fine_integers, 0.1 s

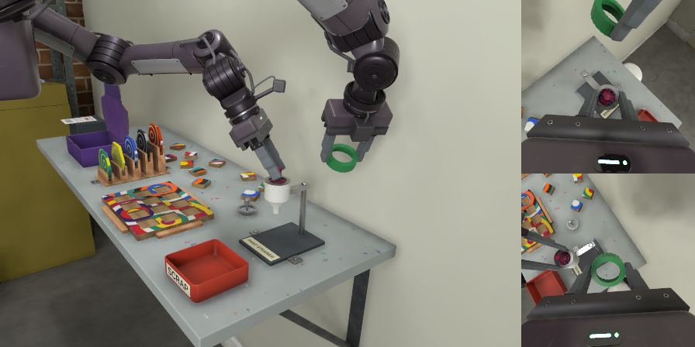R 609 -333 223, 19 42 -88, 90 -44 -1, 60. L 518 -244 181, 36 -39 -85, -73 -69 0, 38. Camera 28 -866 474, 55 76 -36, 82 -58 3
60867,-33338,22268,-23887,-14897,-5782,5998,51821,-24391,18069,25957,-11142,7438,3840

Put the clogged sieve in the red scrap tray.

60877,-33368,22250,-23888,-14897,-5780,5418,51837,-24377,18090,25950,-11131,7460,840
